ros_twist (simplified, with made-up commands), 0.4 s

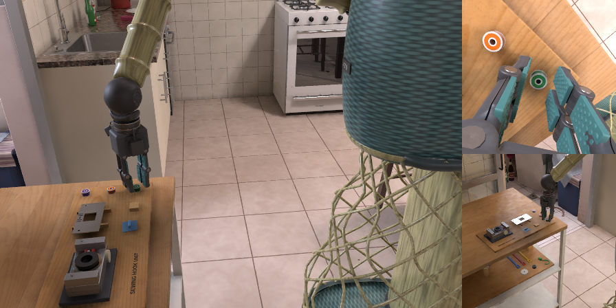R 738 33 893, 0 0 -100, -85 -52 0, 30. Camera 526 990 1459, -3 -88 -47, -100 5 -3

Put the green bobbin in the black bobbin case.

twist: {linear: {x: 0.000, y: -0.001, z: -0.014}, angular: {x: 0.00, y: 0.00, z: 0.00}}
gripper: {position: 0.030}
